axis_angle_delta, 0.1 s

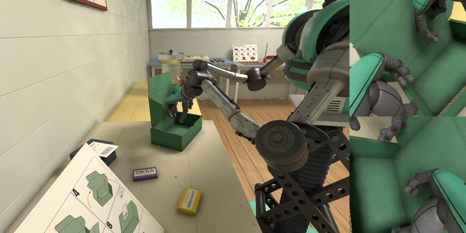R 525 -58 125, -4 -3 -100, 75 66 -5, 63, tips 15 8 124, 24 85 125, 6 86 125, -10 40 66, -21 39 60. L 501 94 141, 11 -5 -99, -90 43 -12, 33, tips 15 -24 124, 23 -71 125, 6 -73 125, -10 -40 66, -21 -39 60. Base. Camera 252 805 470, 32 -86 -40, -94 -34 -1

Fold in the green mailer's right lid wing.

right position: -0.5 -3.4 0.6; rotation: 0.30 -0.20 -0.93 9.8; thumb: 0.0 0.0 0.0; index: 0.0 0.1 0.0; middle: 0.0 0.0 0.0; ring: 0.0 0.0 -0.1; little: 0.0 0.0 0.0
left position: 1.1 -2.4 -1.5; rotation: 0.35 0.66 -0.66 7.5; gripper: 3.1; thumb: 0.0 0.2 0.0; index: 0.0 -0.1 0.0; middle: 0.0 0.1 0.0; ring: 0.0 0.0 0.0; little: 0.0 0.0 0.0
base: 0.0 0.0 0.0
